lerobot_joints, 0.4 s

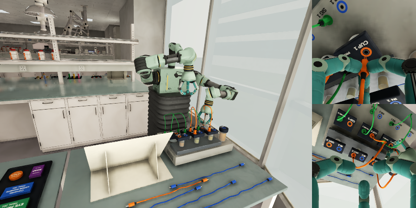R joints 113 28 -85 102 -106 118 129, 446 -86 401, 1 9 -100, 3 100 9, 31, tips 0 -23 133, 20 12 133, -20 12 133. L joints 72 33 -76 117 -140 112 130, 438 88 157, 5 -14 -99, 9 99 -14, 8, tips 0 13 132, 11 -6 132, -9 -5 132. Torso joints 417. Base. Camera 1248 -634 658, -87 36 -33, 37 93 4
{"right_j1.pos": 113.0, "right_j2.pos": 28.2, "right_j3.pos": -85.0, "right_j4.pos": 101.6, "right_j5.pos": -106.0, "right_j6.pos": 118.2, "right_j7.pos": 128.5, "right_grip.pos": 22, "right_thumb_x.pos": 0.0, "right_thumb_y.pos": -22.9, "right_thumb_z.pos": 132.5, "right_index_x.pos": 20.4, "right_index_y.pos": 12.0, "right_index_z.pos": 132.8, "right_middle_x.pos": -20.1, "right_middle_y.pos": 11.8, "right_middle_z.pos": 133.0, "left_j1.pos": 72.4, "left_j2.pos": 32.6, "left_j3.pos": -76.3, "left_j4.pos": 116.8, "left_j5.pos": -139.7, "left_j6.pos": 111.6, "left_j7.pos": 129.7, "left_grip.pos": 6, "left_thumb_x.pos": 0.0, "left_thumb_y.pos": 13.1, "left_thumb_z.pos": 131.9, "left_index_x.pos": 11.3, "left_index_y.pos": -5.5, "left_index_z.pos": 131.9, "left_middle_x.pos": -8.8, "left_middle_y.pos": -4.9, "left_middle_z.pos": 131.8, "t1.pos": 416.6, "forward.pos": 0.0, "left.pos": 0.0, "turn_left.pos": 0.0}

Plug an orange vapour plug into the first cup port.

{"right_j1.pos": 113.0, "right_j2.pos": 28.2, "right_j3.pos": -85.0, "right_j4.pos": 101.6, "right_j5.pos": -106.0, "right_j6.pos": 118.2, "right_j7.pos": 128.5, "right_grip.pos": 21, "right_thumb_x.pos": 0.0, "right_thumb_y.pos": -23.3, "right_thumb_z.pos": 132.6, "right_index_x.pos": 20.3, "right_index_y.pos": 12.0, "right_index_z.pos": 132.9, "right_middle_x.pos": -20.0, "right_middle_y.pos": 11.8, "right_middle_z.pos": 133.0, "left_j1.pos": 72.1, "left_j2.pos": 31.5, "left_j3.pos": -77.9, "left_j4.pos": 114.5, "left_j5.pos": -139.8, "left_j6.pos": 111.9, "left_j7.pos": 128.8, "left_grip.pos": 0, "left_thumb_x.pos": 0.0, "left_thumb_y.pos": 2.1, "left_thumb_z.pos": 124.3, "left_index_x.pos": -5.7, "left_index_y.pos": 1.5, "left_index_z.pos": 118.9, "left_middle_x.pos": 6.2, "left_middle_y.pos": 4.1, "left_middle_z.pos": 120.5, "t1.pos": 416.6, "forward.pos": 0.0, "left.pos": 0.0, "turn_left.pos": 0.0}
